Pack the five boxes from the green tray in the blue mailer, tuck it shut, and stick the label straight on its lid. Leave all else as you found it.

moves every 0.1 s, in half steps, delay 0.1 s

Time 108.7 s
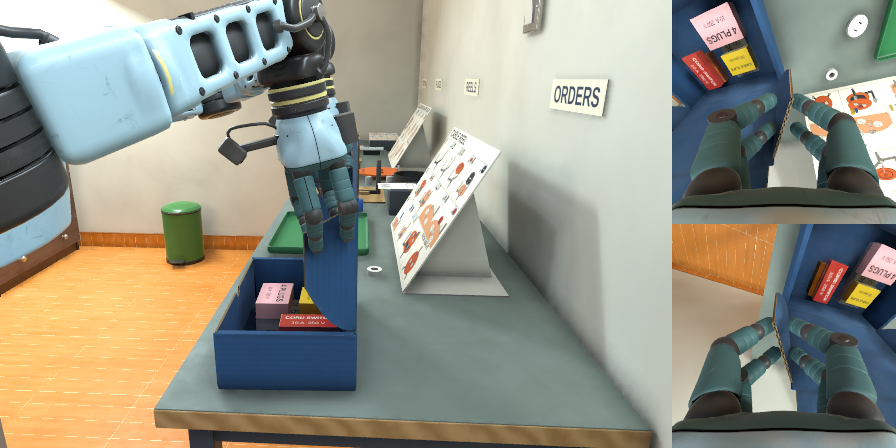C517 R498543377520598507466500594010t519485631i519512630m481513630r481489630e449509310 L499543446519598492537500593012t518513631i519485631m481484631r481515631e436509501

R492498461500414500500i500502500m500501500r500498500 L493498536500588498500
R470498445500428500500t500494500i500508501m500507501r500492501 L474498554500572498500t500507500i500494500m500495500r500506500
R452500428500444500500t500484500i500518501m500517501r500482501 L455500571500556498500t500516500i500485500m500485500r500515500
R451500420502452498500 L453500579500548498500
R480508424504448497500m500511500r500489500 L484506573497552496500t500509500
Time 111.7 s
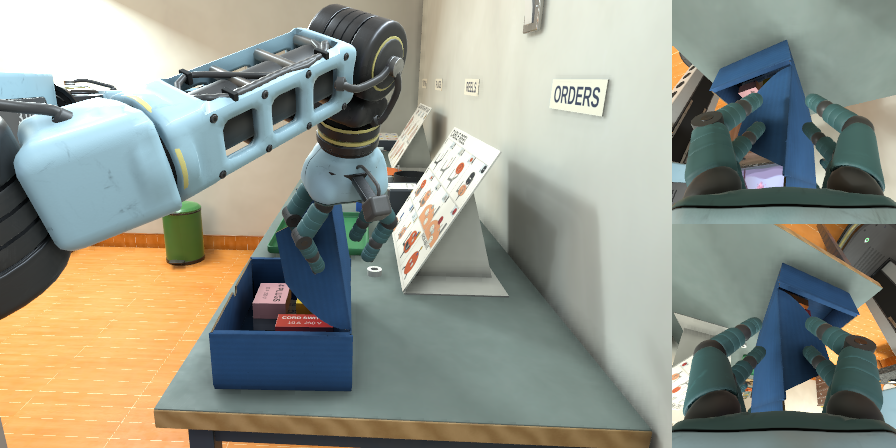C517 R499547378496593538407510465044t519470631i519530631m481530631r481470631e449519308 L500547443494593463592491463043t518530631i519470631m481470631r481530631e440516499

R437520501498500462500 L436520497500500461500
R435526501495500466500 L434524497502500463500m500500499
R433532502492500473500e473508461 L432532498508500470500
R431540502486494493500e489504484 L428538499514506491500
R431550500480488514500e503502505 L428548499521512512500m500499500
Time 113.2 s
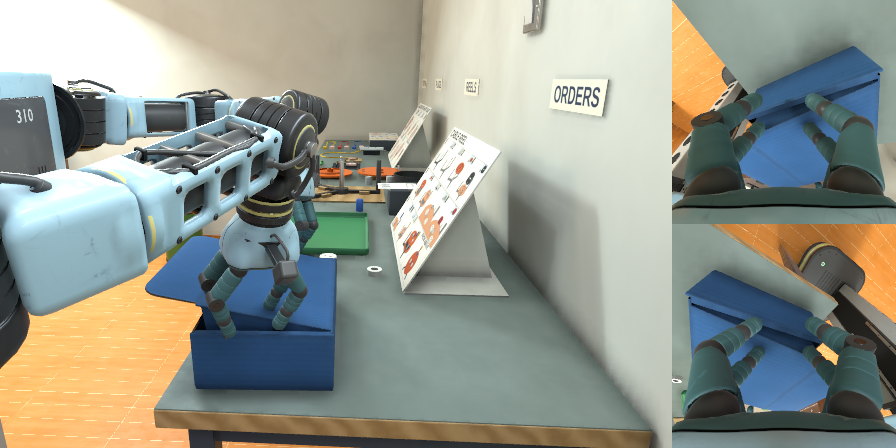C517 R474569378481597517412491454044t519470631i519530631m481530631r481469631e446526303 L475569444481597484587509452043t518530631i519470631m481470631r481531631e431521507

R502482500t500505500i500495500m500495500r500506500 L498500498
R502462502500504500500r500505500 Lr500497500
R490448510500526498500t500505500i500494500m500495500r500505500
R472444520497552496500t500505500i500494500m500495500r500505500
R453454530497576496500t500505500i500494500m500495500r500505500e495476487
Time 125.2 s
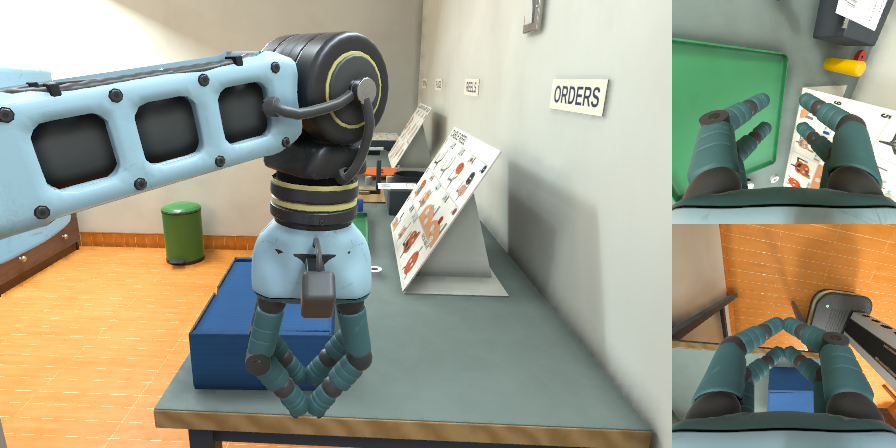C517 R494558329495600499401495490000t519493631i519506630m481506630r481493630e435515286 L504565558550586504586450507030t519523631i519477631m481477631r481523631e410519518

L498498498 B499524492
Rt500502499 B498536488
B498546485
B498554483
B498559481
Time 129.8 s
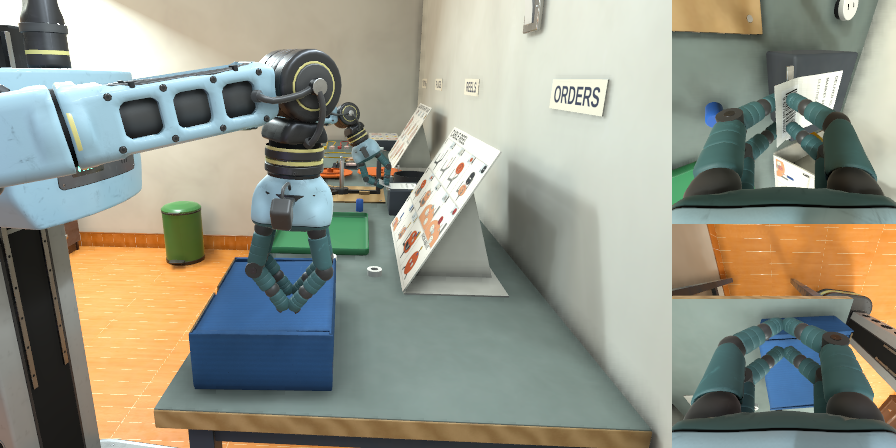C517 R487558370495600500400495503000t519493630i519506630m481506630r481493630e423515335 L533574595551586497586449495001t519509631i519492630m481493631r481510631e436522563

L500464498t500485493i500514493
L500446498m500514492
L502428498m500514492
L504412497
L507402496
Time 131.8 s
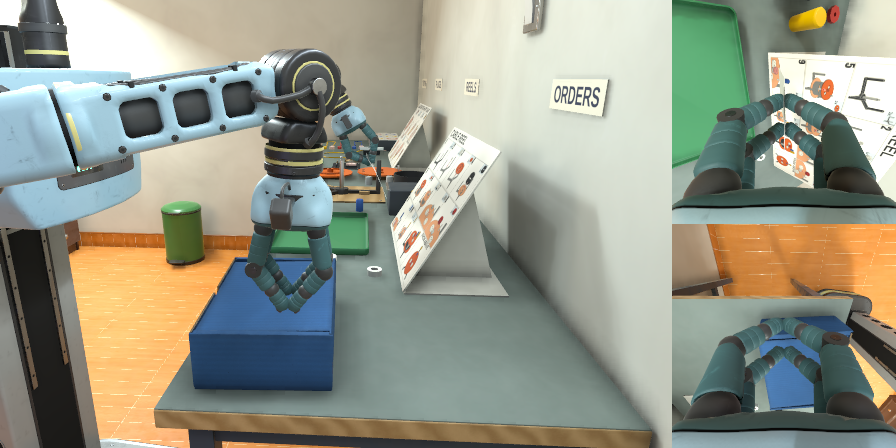C517 R487558370495600500400495503000t519493630i519506630m481507630r481493631e423515335 L518549538550586499586450496000t519506630i519494629m481496630r481507630e422516571

Re503500504 L447498335e552496477
L448498337498500500500e563498469
Re503502504 L450498337e577498459
L450498337498500500500e589498445
L450498337
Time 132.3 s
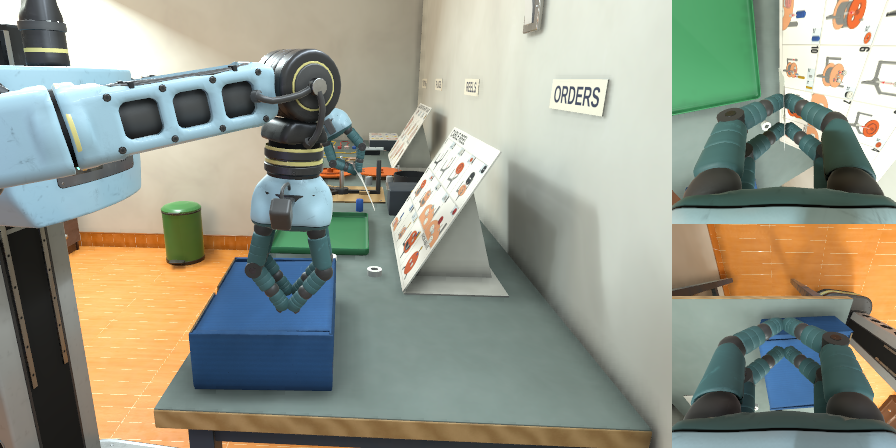C517 R487558370495600500400495503000t519493630i519506630m481507630r481493631e423515336 L509548507550586499586450497000t519506630i519494629m481496630r481507630e431516567

L448498339
L448498339i500512494m500513493r500483490
L448496339498498500500
L448496339
L449496341e587484366
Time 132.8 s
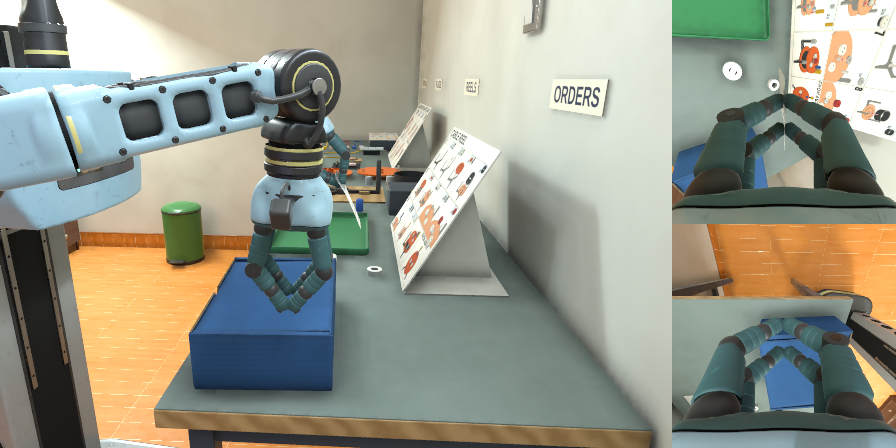C517 R487558370495600500400495503000t519493630i519506630m481507630r481493631e423515336 L500548476550586499586450498000t519506630i519494629m481495630r481507630e450515552

L449498341
L449498341500500500500
Rm500496498r500504498 L449498341
L449498341e532466340
L449498341e516462341
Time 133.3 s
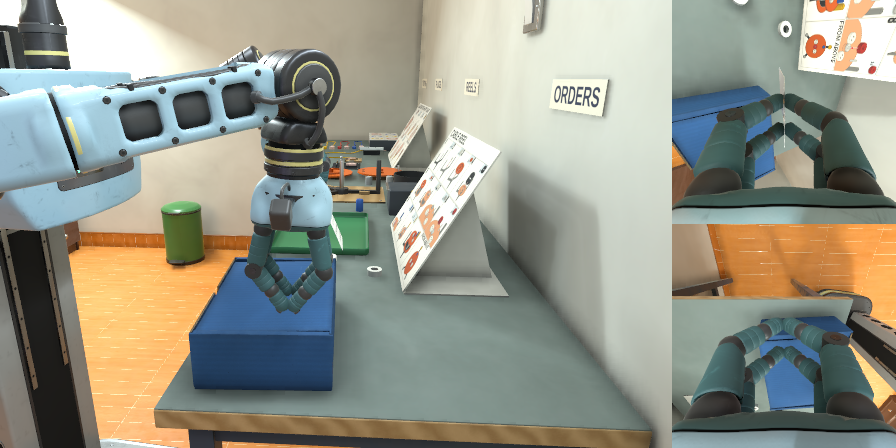C517 R487558370495600500400495503000t519493630i519506630m481507630r481494630e423516335 L489548442550587500587450498000t519506630i519494629m481495630r481507630e466512518

Rm500496499 L449496345
L451496351498500498500
L457496372
L467498399
L478500435
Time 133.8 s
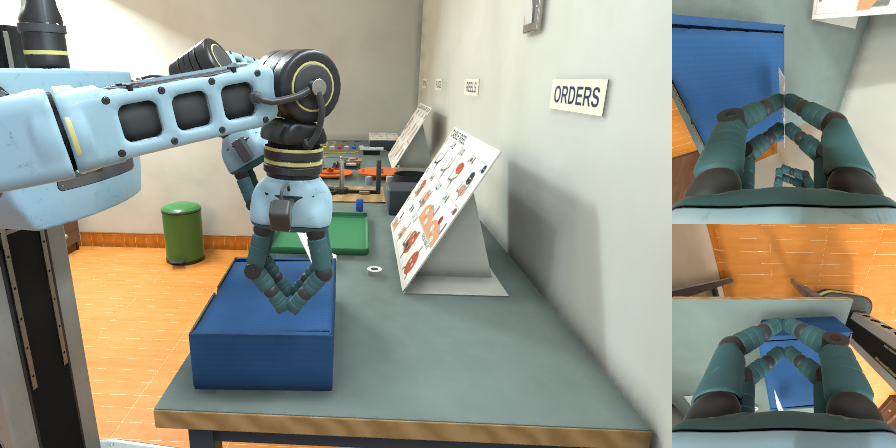C517 R487558370495600500400495503000t519493630i519506630m481506631r481494630e423516335 L482547417550586500586450499000t519506630i519494629m481495630r481507630e466507494

hold
hold
hold
hold
Rr500503498
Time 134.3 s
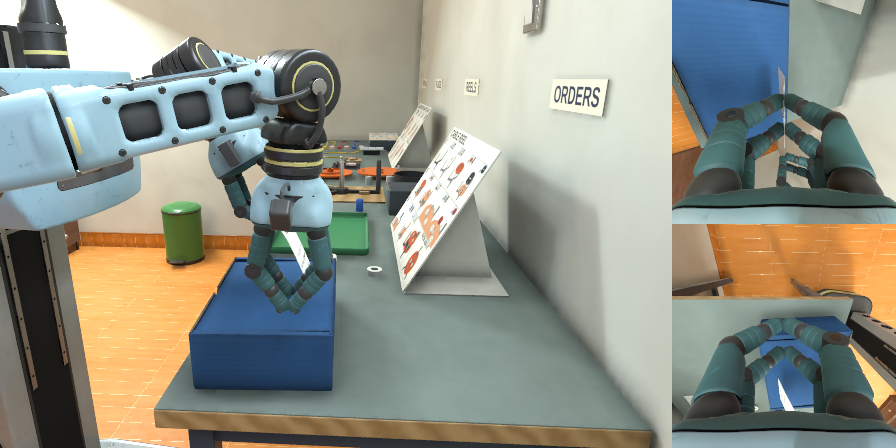C517 R487558370495600500400495503000t519493630i519506630m481506631r481494630e423515336 L480548411550586500586450499000t519506630i519494629m481495630r481507630e464507486

Rm500497498 L498498502
hold
Rr500503499 L499498504
L499498506
hold
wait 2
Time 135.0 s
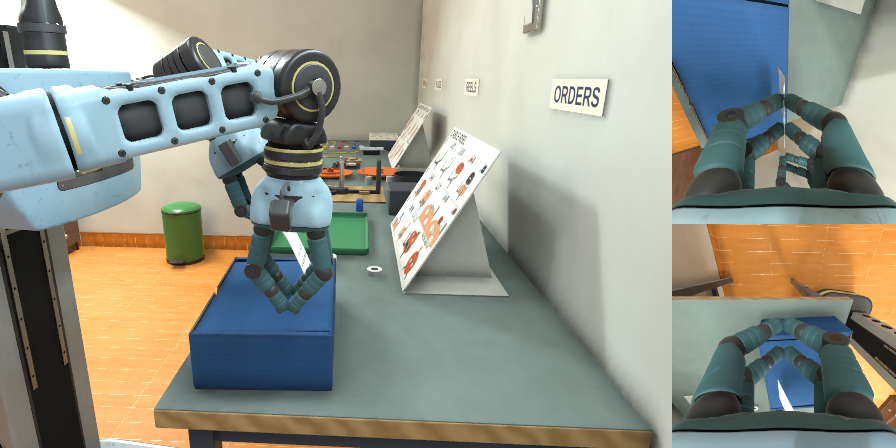C517 R487558370495600500400495503000t519493630i519506630m481506630r481493630e423516335 L480547411550586499586450499000t519506630i519494629m481495630r481507630e464507486

Rr500504499 L499516504
L497532505
L489540504
L480538504
L468536503
R497500507 L458538503
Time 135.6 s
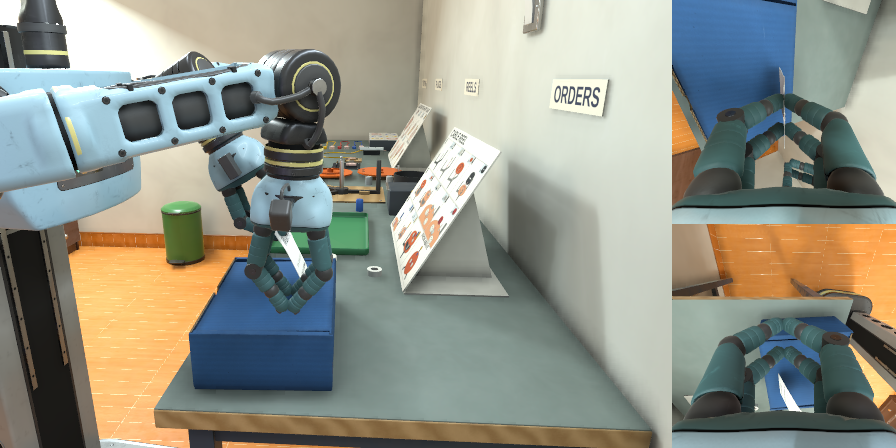C517 R487558370495600500400495503000t519493630i519506630m481507630r481494630e423516335 L479553411550586499586450499000t519506630i519494629m481495630r481507630e465509487

R498506529500500502500i500498499 L456542503
R500514559501500504500 L456546503
R502520587499500506500e543504538 L462550502
R502526608499498506500e551504549 L464554503
R502528618500498508500e555504556 L472556504
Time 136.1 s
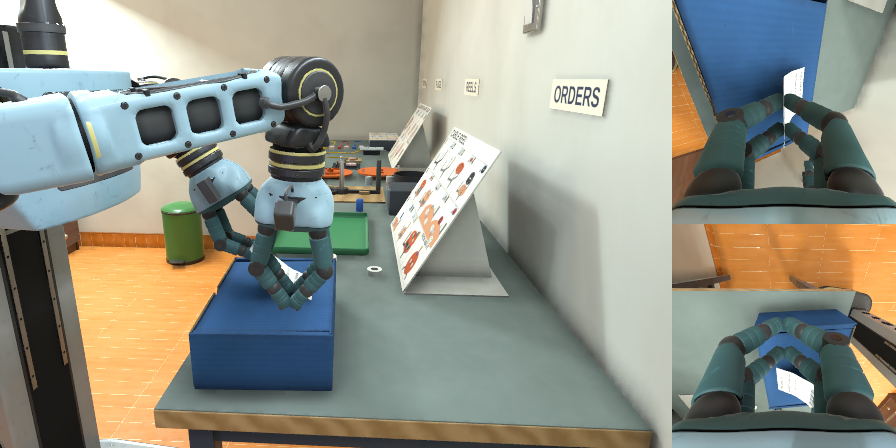C517 R487560376493600500400493503000t519493630i519506630m481507630r481494630e426516338 L471561411551586499586449499000t519505630i519494629m481495630r481506630e464513485

R503530622500498508500 L476554503
R500530620502498508500 L484540501
R497532613502500508500i500497499 L490522502
R488536592
R480540572
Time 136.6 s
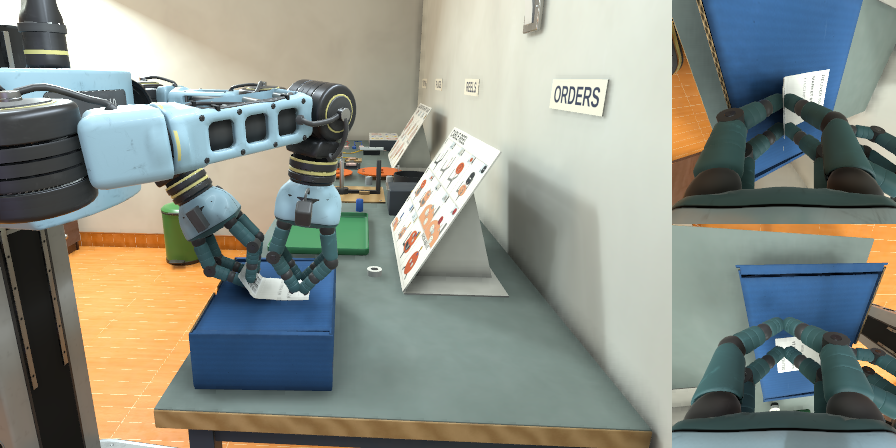C517 R488567401487599500401487502000t519493630i519506630m481507630r481494630e438519352 L467570411551586499586449499000t519505630i519494629m481495630r481506630e464517484

R481540545
R485536526 Lt500492496i500509496m500510495r500487493
R492526512 Lt500497499i500503499m500503499r500495498
R495514505 Lt500501500i500499500m500499500r500501500
Rt500504499i500493497m500493498r500505498 Lt500503500i500497500m500497500r500503500
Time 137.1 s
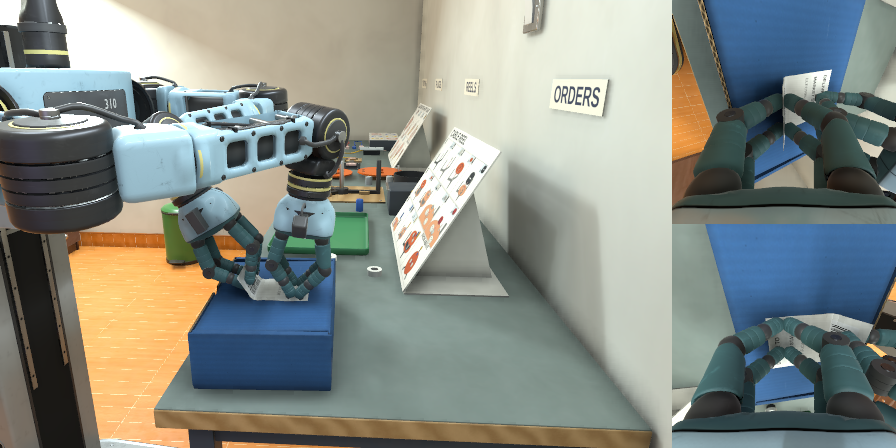C517 R486573408487599500401487502000t519493630i519506630m481507630r481494630e439521354 L467570411550586499586450499000t519506630i519494630m481494630r481507630e464517484

Rt500509497i500486493m500486494r500512494 Lt500505500i500495500m500496500r500505500
Rt500512495i500481490m500481490r500517491 Lt500504500
Rt500512495i500481490 Lr500501500
R496508501500498502500
Ri500480490
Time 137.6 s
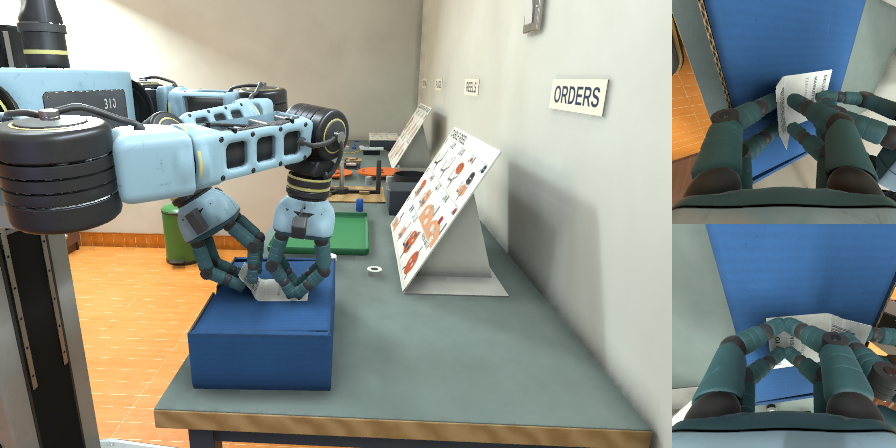C517 R486573408487599500401487502000t519495629i519505630m481506630r481495629e439521354 L467570411550586499586450499006t519511630i519489630m481490630r481511630e464517484

Rt500512495
hold
Li500500499
Rt500512495i500479489m500481490r500517491
L498496502
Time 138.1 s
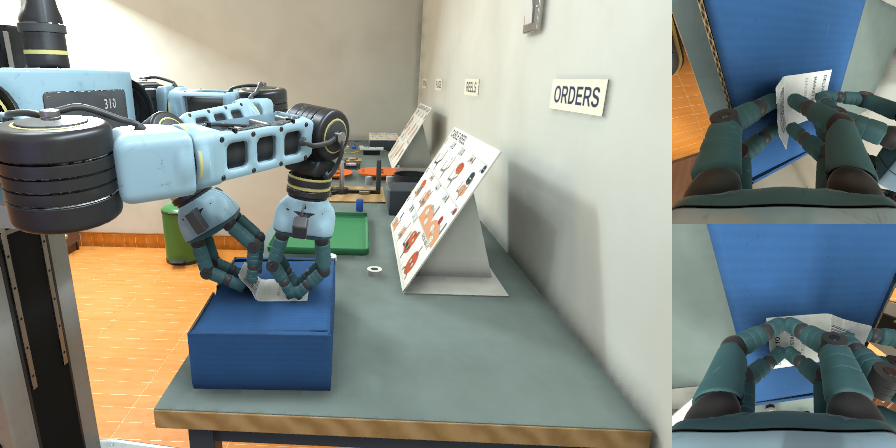C517 R486573408487599500401487501000t519495630i519506631m481506630r481495629e439521354 L467570411550586499586450499007t519511630i519488630m481490630r481511630e464517484

Lt500503500i500497500m500497500r500503500
L496496501t500504500i500496500m500496500r500504500
L494496501t500507501i500491501m500492501r500508501
L488496500t500509501i500487501m500490501r500510501
L482494502i500487501
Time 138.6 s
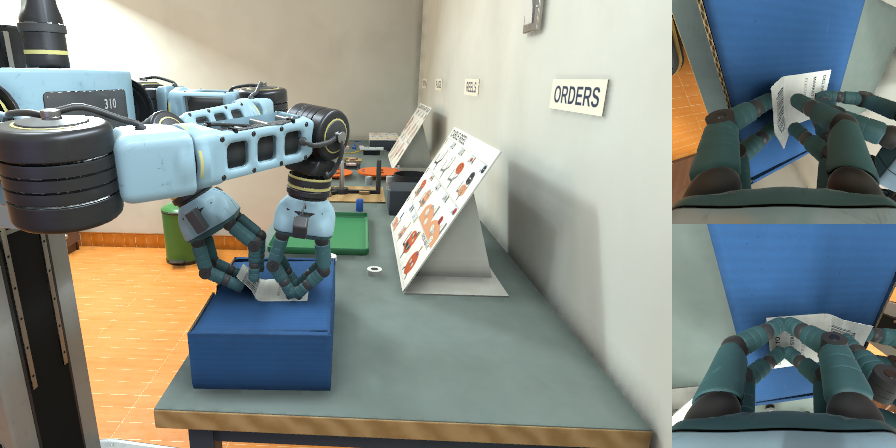C517 R486573408487599500401487501000t519496630i519506631m481506630r481495630e439521354 L467570411550586499586450499016t519515631i519483630m481485631r481514630e464517484

R496508501 L470492502t500505500i500489500
L460492504i500495500r500503500
Re500502500 L461492518500500502500i500503500e500486502
R498506500m500482491 L467488537501500504500i500506500e506474521
R498492500t500505497i500486492m500489494r500510495 L473480567501500506500e515464552
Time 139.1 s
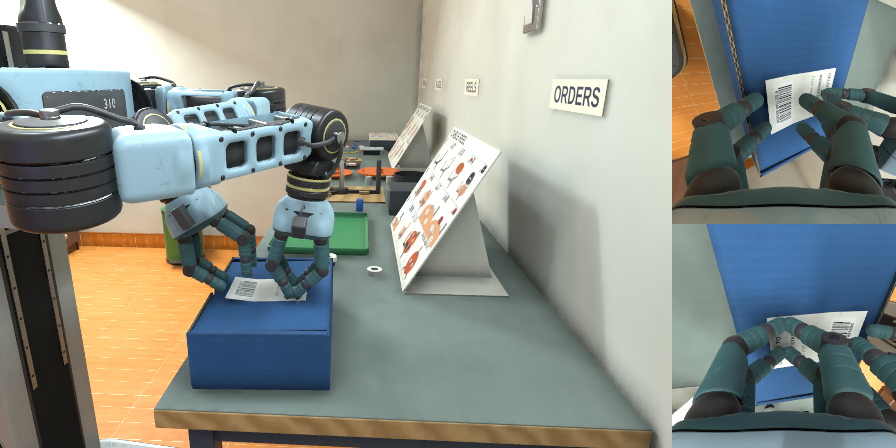C517 R485573408486599500401486501000t519496630i519506631m481506630r481495630e439521354 L461569412550586499586450499034t519523631i519473631m481478631r481523631e464515483

R496480503500500498500t500494500i500501498m500502499r500496500 L482472590500500510500t500506500i500496500m500493500r500506500e518460578
R488474513500500490500t500486501i500512499m500512500r500487501 L492464608501498516500t500515500i500486500m500484500r500515500e520466604
R477474525500500482500t500487501i500513500m500513501r500487501 L500456616501498522500e515476623
R466488534499500476500i500511501 L513448622502498530500e509488643
R465500536501500473500 L523444622502500538500e497494654
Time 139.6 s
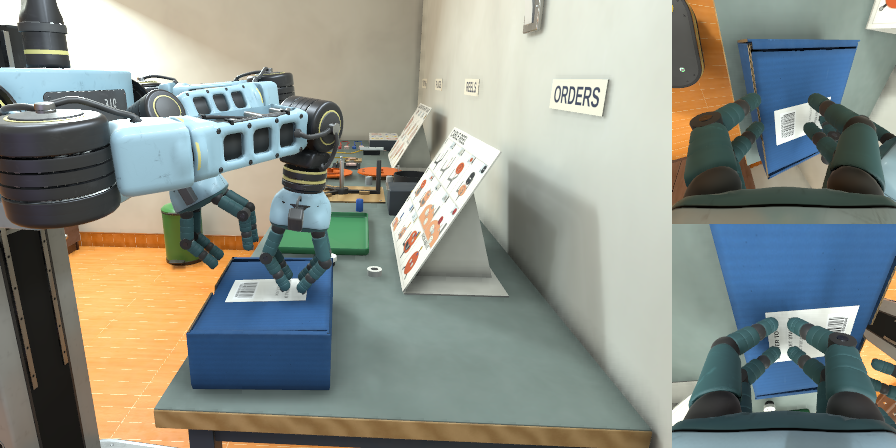C517 R484570409490600500400490501013t519484631i519514630m481514630r481486630e438520353 L459564428544590499590456499053t519535631i519466631m481466632r481534631e467510497

R473514528500500480500t500499500 L531442620503500542500
R485524517 L532444616501500543500
R493524507 L529450600502500538500
R496522503 L523458581501500533500
R498514500 L515472554
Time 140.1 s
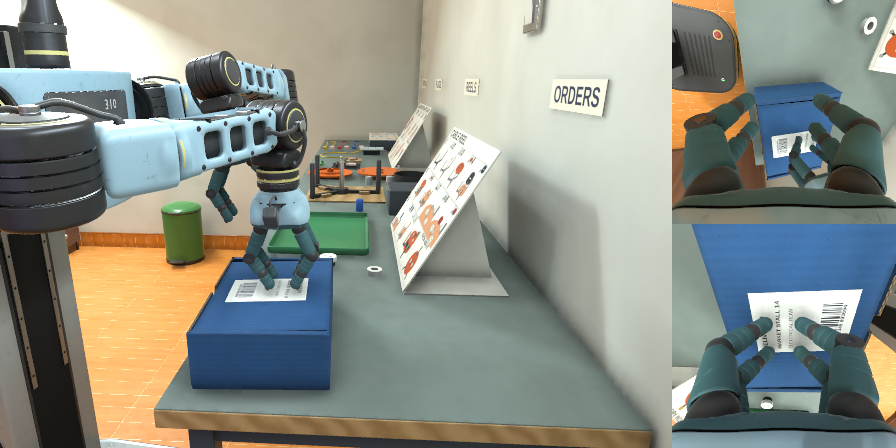C517 R480572414502600500400502501022t519481631i519519631m481519631r481481631e436521350 L463554450520598499598480499060t519538631i519462631m481462631r481538631e465509525

R498508500
R498496500
R492482500500500500500
R461480500
R431484500
